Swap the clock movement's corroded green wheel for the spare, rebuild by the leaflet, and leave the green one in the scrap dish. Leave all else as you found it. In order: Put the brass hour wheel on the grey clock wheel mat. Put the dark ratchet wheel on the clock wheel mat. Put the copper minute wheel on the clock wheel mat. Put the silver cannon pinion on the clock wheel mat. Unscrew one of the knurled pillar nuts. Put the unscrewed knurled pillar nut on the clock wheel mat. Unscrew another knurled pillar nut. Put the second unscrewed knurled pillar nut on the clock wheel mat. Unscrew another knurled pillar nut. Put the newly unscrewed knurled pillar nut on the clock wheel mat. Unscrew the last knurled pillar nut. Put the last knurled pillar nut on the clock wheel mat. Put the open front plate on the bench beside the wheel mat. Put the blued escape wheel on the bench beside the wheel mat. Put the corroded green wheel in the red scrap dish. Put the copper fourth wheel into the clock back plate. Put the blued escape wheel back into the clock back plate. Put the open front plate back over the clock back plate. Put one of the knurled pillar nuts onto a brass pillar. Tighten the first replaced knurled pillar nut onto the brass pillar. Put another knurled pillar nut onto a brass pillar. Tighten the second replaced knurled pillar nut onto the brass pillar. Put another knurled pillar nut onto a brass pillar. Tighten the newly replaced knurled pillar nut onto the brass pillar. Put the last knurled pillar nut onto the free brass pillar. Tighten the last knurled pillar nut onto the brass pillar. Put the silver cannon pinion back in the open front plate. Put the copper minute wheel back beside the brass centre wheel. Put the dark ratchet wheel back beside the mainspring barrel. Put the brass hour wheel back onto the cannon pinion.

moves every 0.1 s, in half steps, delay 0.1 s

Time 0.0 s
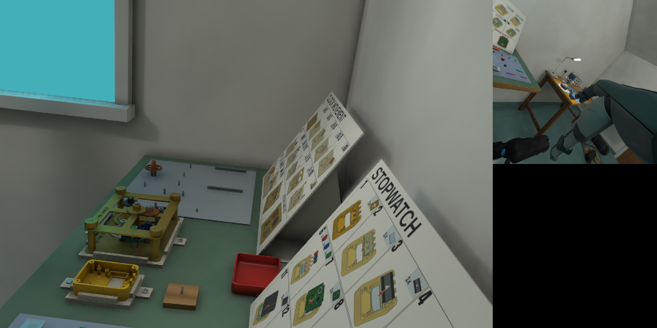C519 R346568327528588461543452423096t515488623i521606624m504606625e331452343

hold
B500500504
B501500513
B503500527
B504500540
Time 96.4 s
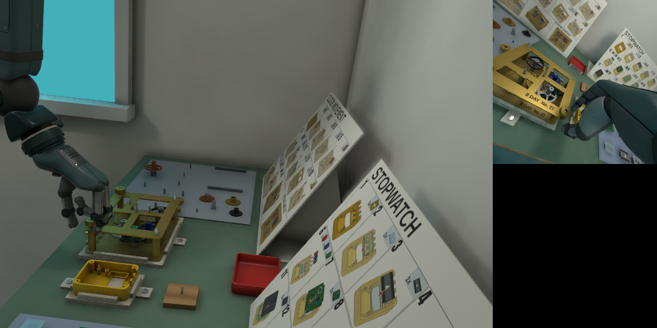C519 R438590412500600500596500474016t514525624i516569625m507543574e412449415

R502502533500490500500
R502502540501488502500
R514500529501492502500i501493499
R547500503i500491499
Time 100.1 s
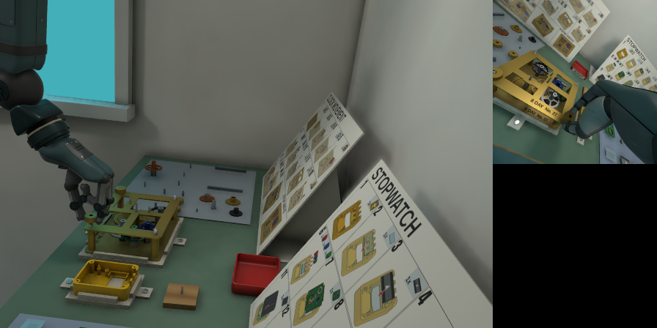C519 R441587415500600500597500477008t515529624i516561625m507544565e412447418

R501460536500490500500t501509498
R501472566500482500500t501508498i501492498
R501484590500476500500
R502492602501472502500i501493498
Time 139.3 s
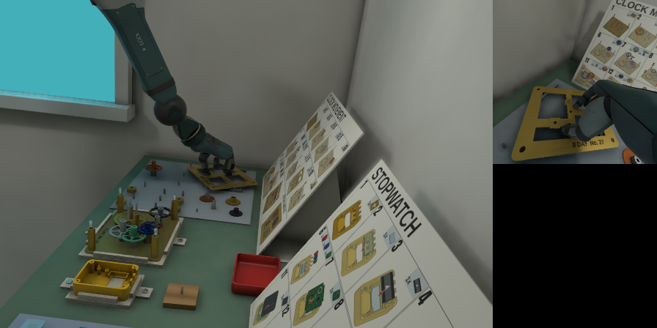C519 R491602515502593538600498499021t514523624i514573626m506545563e417482471

Rt500498500i500503500
Rt500496499i500505499
Rt500489499i501509499m500499505
Rt501489499m500498507
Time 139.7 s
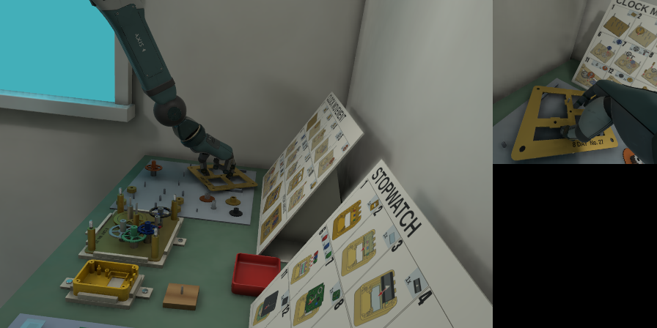C519 R491603515502593538600498499027t514519624i514578625m506545563e417483471

Rt501491500i501503500m500498508
Ri501497500m500500506
Rt500497501i500495501m500501504
Rt500499500
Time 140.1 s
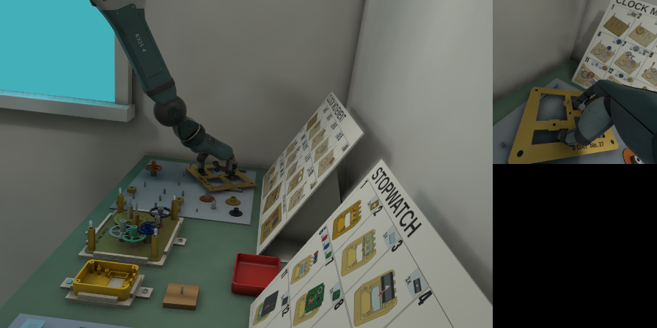C519 R491603515502593538600498499037t516511624i515582625m506543572e417483471

Rt500500501m500500502
Rt499501500m500500501
R500496500t499501500
R500482500t499502500
R500464500t499502500
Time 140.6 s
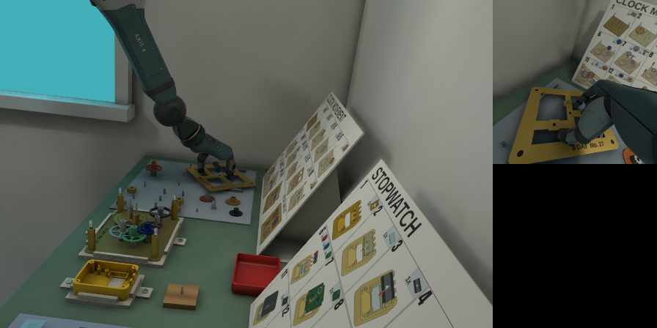C519 R491603515502593538600498499035t515511624i515579626m506544574e417482471

R497444492t500502500
R494428482497500500500t500506500i500493500
R486430456494500499500t500512500i500487500
R477442430492500499500t500512500i500486500
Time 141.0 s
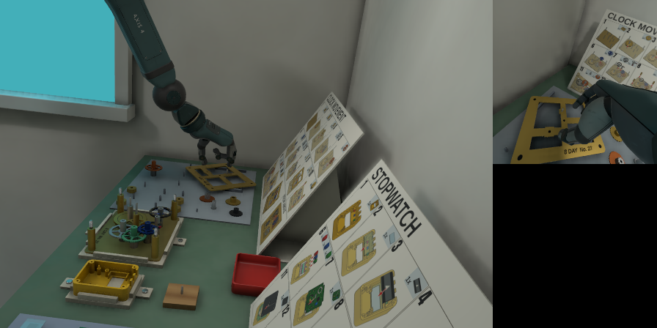C519 R490591513503593537600498498032t515514624i515578626m506544574e416471470

R473458411489500498500t500511500i500492500
R470474403486500498500t500502500i500495499
R467488400486500501500t500506499i501492498m500500497
R466494399486502501500t500501499i500498499m499500500
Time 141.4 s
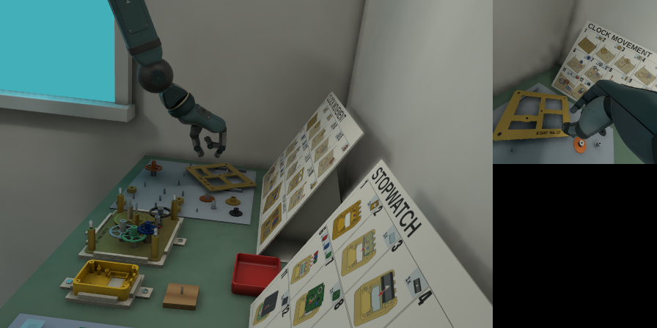C519 R485582495505595530600495499013t515526625i515565626m506544574e414456462

R468498397487502499500t501505499i501496499m500500499
R470500396487502499500t500501501i500504501m500500502
R470500396486504501500
R468500397486504501500
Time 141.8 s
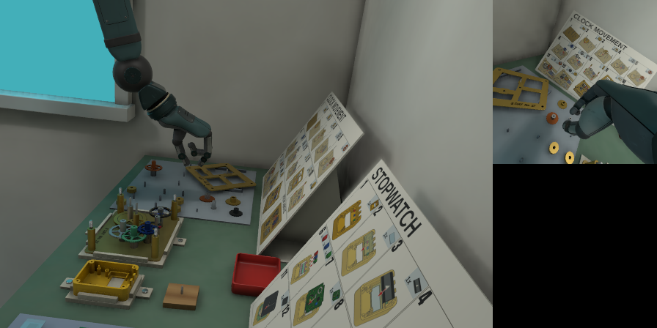C519 R478581473506598520600494497007t515530624i516561625m506544573e414450452

R468500397487504502500i499501500
R470502396487506502500
R470500396487506502500
R468500397487506502500t500500499
